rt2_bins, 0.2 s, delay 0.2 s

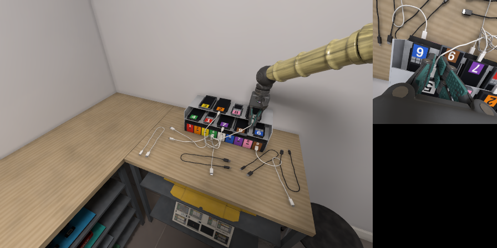R 811 -330 155, -8 4 -100, 38 92 1, 11. Base. Head 1 38. Camera 136 1 648, 79 1 -61, 2 -100 0

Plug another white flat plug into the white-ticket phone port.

0 131 127 128 128 128 128 255 128 128 128 128 128
